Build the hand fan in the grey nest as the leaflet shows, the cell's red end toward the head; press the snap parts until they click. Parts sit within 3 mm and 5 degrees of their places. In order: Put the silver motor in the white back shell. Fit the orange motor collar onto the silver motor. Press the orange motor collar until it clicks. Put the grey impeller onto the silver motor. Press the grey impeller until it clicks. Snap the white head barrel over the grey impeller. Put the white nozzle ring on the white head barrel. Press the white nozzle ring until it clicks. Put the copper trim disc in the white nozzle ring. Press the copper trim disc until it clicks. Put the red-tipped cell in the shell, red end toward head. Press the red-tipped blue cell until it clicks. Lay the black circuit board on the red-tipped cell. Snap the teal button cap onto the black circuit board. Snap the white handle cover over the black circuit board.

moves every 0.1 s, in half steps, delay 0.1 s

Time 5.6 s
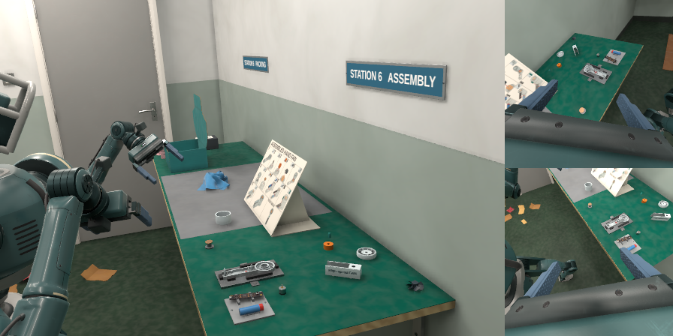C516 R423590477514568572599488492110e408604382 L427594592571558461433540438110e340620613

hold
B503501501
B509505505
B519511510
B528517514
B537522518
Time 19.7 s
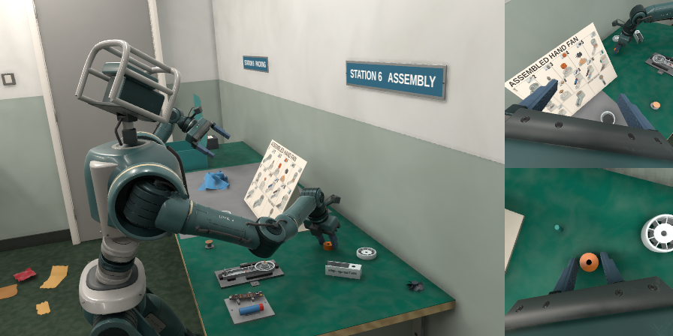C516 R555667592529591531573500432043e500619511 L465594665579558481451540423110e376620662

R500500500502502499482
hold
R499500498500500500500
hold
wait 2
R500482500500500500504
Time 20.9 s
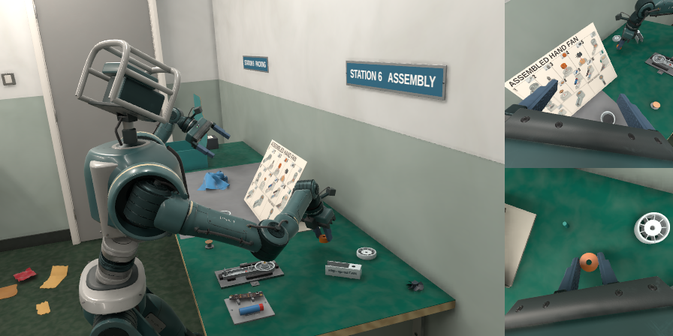C516 R547657587529590532574501433032e501621500 L465594665579558481451540423110e376620662

R405482446498478501500
R402486443499480503500
R404488444499482503500
R403488445498480501500
R403492445498478501500
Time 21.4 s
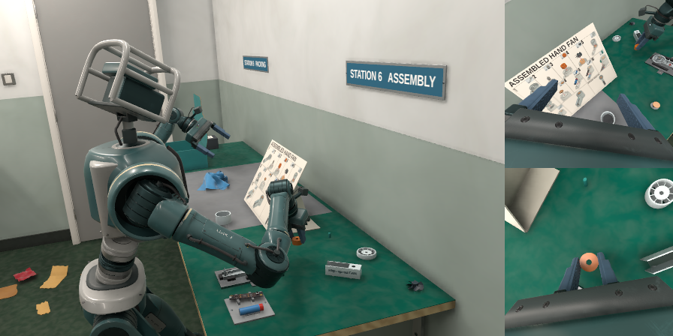C516 R522652573522590536585500447032e499626480 L465594665579558481451540423110e376620662

R408496447499478503500
R419504452499484503500
R435514462
R461528479500496500500
R483534493500498500500
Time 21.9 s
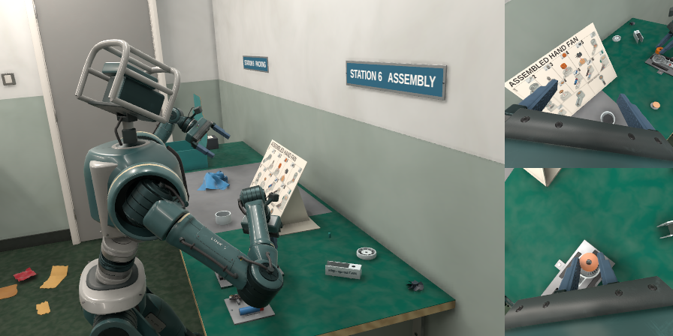C516 R501653561517591539591500459032e493629468 L465594665579558481451540423110e376620662

R495524498
R499512498
hold
hold
hold
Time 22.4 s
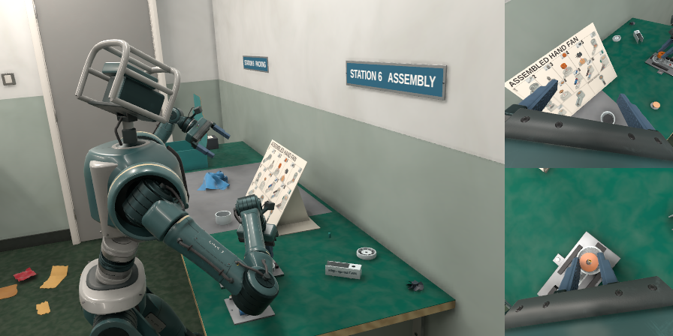C516 R500658560517591539591500460032e492630467 L465594665579558481451540423110e376620662

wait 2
R500502500
R498506501
R498514501
R500520500
R500520500
R500518500
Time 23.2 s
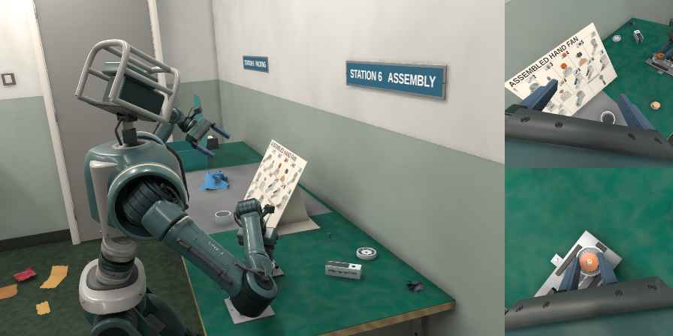C516 R500661560517591539591500460032e491631466 L465594665579558481451540423110e376620662

R500514500
R500512500
hold
hold
R500504500500500500500
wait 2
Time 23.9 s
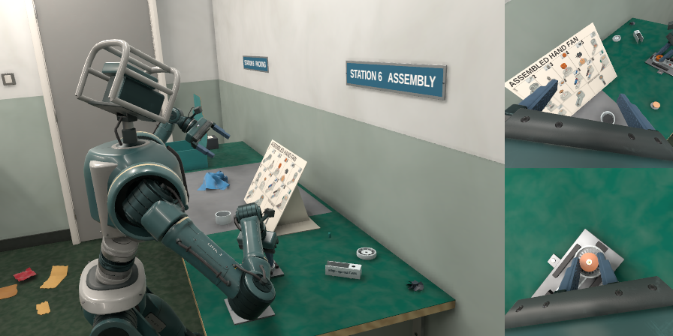C516 R500663560517590539591500460032e490632465 L465594665579558481451540423110e376620662

R500502500498500501511
hold
hold
hold
hold
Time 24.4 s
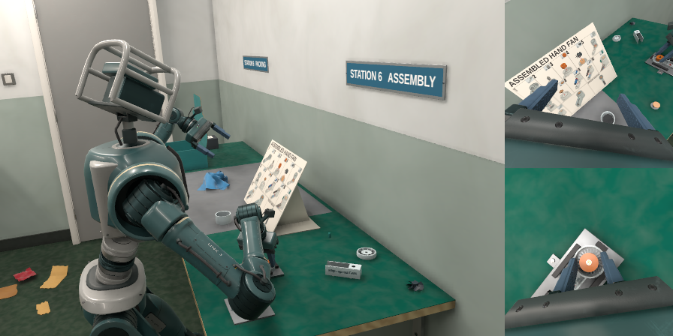C516 R500664560517591539591500460043e490632466 L465594665579558481451540423110e376620662

R500500500
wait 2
R501492502
R502482504
R503478505
R503480505
R502488504
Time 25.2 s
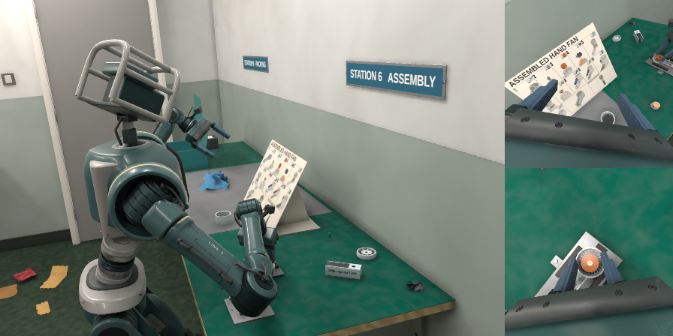C516 R500660561517591539591500460043e492631468 L465594665579558481451540423110e376620662

hold
hold
R500500500500500500470
hold
hold
hold
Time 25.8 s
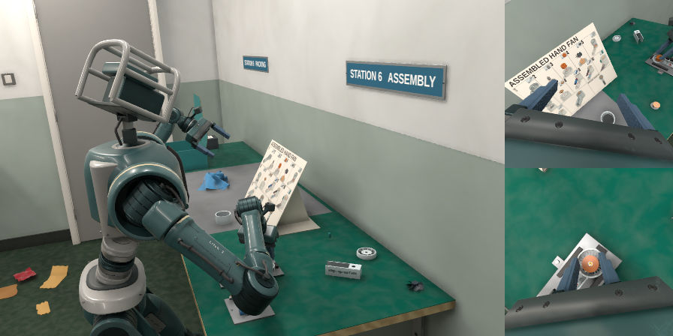C516 R500659561517591539591500460027e492631468 L465594665579558481451540423110e376620662

hold
hold
hold
R500504500
R500508500
R500510500
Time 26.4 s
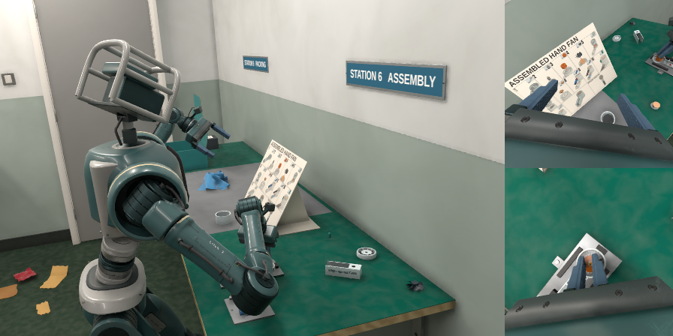C516 R500660561517591539591500460013e492631468 L465594665579558481451540423110e376620662

R500508500
hold
R500504500
hold
hold
R500510500500500500500
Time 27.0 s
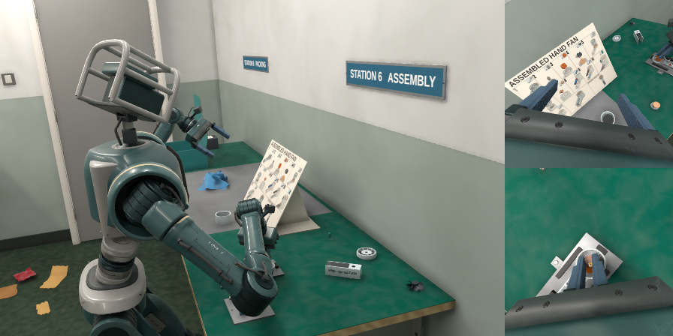C516 R500661561517591539591500460013e491631468 L465594665579558481451540423110e376620662

R500516500
R500524500
R500528500
R499528498
hold
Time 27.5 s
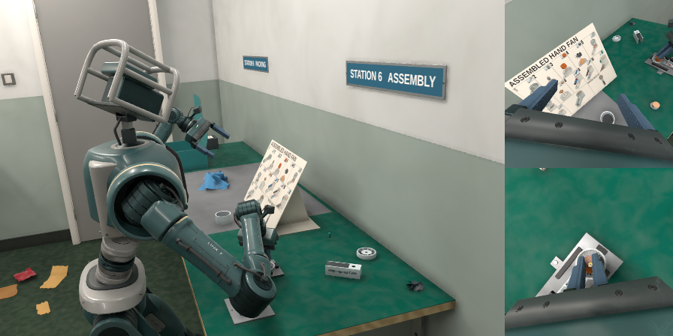C516 R500661561518590540592499460013e491631467 L465594665579558481451541423110e376620662

R500522500
R500514500
R500508500
R500502500
hold
hold
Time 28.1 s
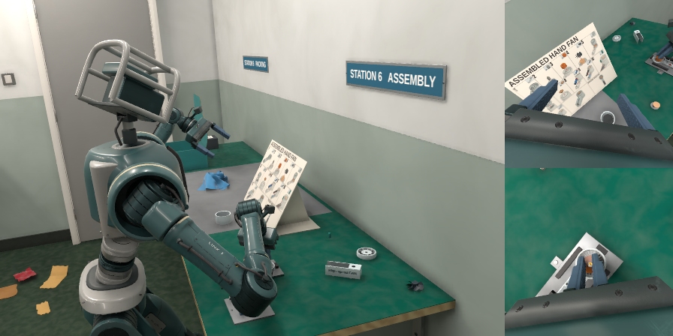C516 R500661561517591539592500460013e491631467 L465594665579558481451540423110e376620662

R500502500
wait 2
R504486498
R512472497500500500540
R537470489500500500540
R563476479500504500540
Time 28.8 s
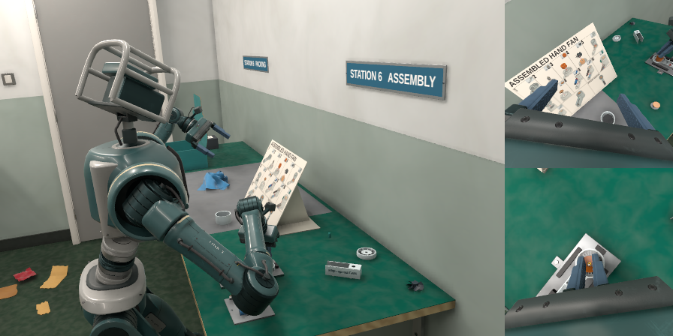C516 R502657561517591539592500460022e493629467 L465594665579558481451540423110e376620662

R576486474502516499540
R579492475504528498533
R589496473505532496500
R600498468505530496500
R607498464503526496500
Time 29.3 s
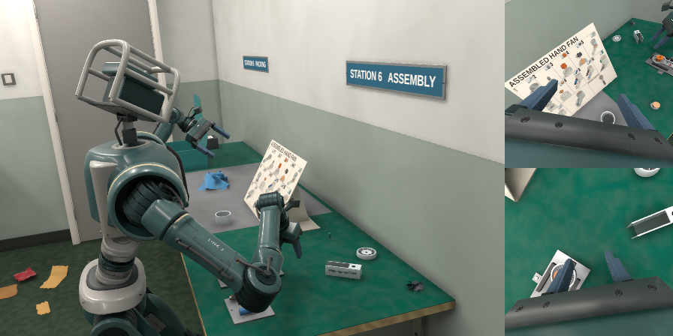C516 R524654553526589537582500442067e494625462 L465594665579558481451540423110e376620662

R607498464503526496500
R607498464503526496500
R604498463503526496500
R606498462503526496500
R607498464503526496500
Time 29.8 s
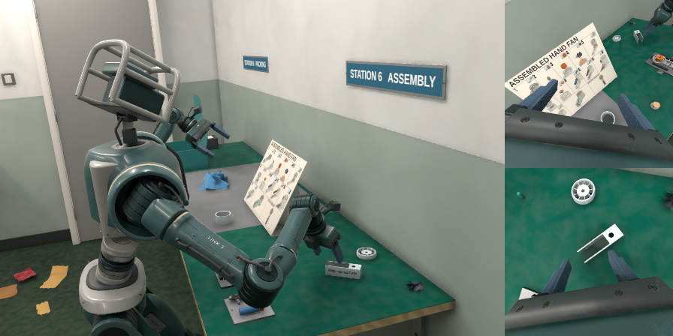C516 R553653543537588532565500424069e497621463 L465594665579558481451540423110e376620662

R605498465502526495500
R605498465502526495500
R605498465502526495500
R604498463500528496500
R595500466500530496500
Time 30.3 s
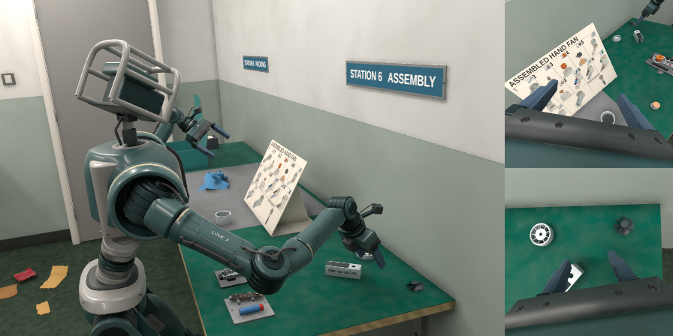C516 R582653533546586523545500411069e502617472 L465594665579558481451540423110e376620662

R582500472502530495500
R575504475502522495500
R566506480500512496500
R549514486499504498500
R528520493
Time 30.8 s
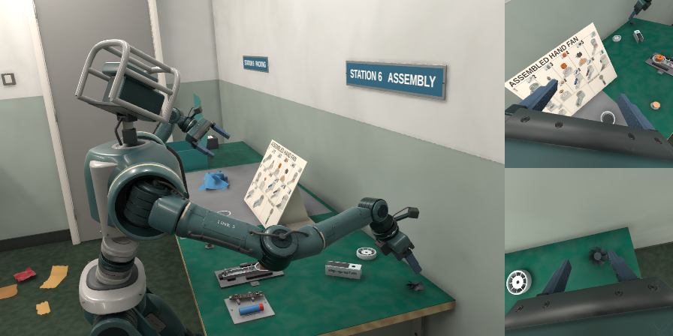C516 R603654526552584515526500404069e507610484 L465594665579558481451540423110e376620662

R513516498
R503508501
hold
hold
hold
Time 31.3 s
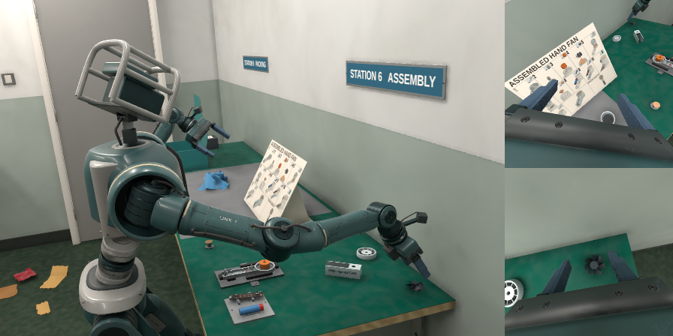C516 R605657525552584515527500404069e507610487 L465594665579558481451540423110e376620662

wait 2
R497516495
R496530491500500500488
R497536493
R498534496
R499534498
